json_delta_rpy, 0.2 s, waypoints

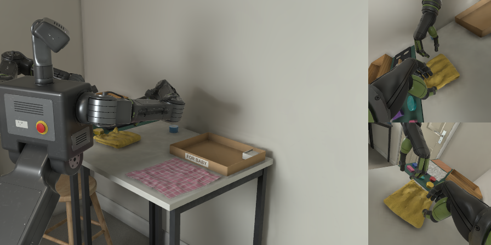R 540 -52 91, -19 23 -96, 8 97 21, 33, tips 15 23 124, 21 71 125, 4 71 125, -13 71 122, -27 73 109. L 436 29 105, -4 -15 -99, -94 33 -1, 33, tips 15 -23 124, 21 -71 125, 4 -71 125, -13 -71 122, -28 -73 109. Base. Camera -1245 -1026 753, 88 35 -31, 38 -93 2

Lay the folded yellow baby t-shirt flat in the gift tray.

{"right": {"position": {"x": -2.3, "y": -5.6, "z": -2.1}, "rotation": {"roll": 0.2, "pitch": 1.0, "yaw": 1.0}, "grip": 0.34, "thumb": {"thumb_x": 0.1, "thumb_y": -0.2, "thumb_z": 0.0}, "index": {"index_x": 0.0, "index_y": 0.1, "index_z": 0.0}, "middle": {"middle_x": 0.1, "middle_y": -0.6, "middle_z": 0.0}, "ring": {"ring_x": 0.0, "ring_y": 0.1, "ring_z": 0.0}, "little": {"little_x": 0.3, "little_y": 0.4, "little_z": 0.0}}, "left": {"position": {"x": -2.9, "y": -8.6, "z": -1.0}, "rotation": {"roll": -0.7, "pitch": -0.8, "yaw": 8.5}, "thumb": {"thumb_x": 0.2, "thumb_y": 0.0, "thumb_z": 0.0}, "index": {"index_x": 0.0, "index_y": -0.1, "index_z": 0.0}, "middle": {"middle_x": 0.0, "middle_y": -0.1, "middle_z": 0.0}, "ring": {"ring_x": 0.0, "ring_y": -0.1, "ring_z": 0.0}, "little": {"little_x": 0.1, "little_y": -0.2, "little_z": 0.0}}}
